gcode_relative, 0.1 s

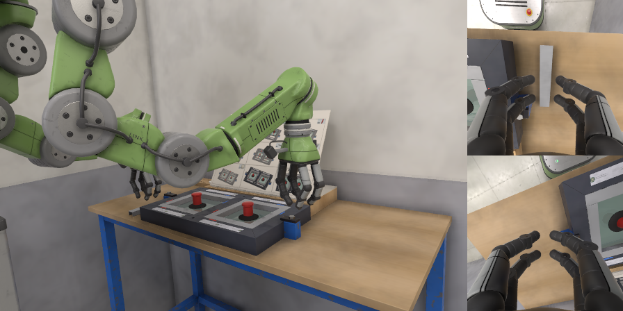R 455 -335 121, 0 0 -100, 31 95 0, 15, tips 18 -15 147, 18 15 146, -18 15 147, -18 -15 146. L 441 258 58, 0 -1 -100, -1 100 -1, 32, tips 18 24 147, 18 -24 146, -18 -24 146, -18 24 147. Base. Camera -189 -697 351, 75 64 -16, 64 -76 -7

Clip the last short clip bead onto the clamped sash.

T1 G91 G1 X0.0 Y0.0 Z0.0 A0.0 B0.0 C0.0 S15.1
T2 G91 G1 X-0.3 Y0.6 Z-1.2 A0.0 B0.0 C0.0 S32.3
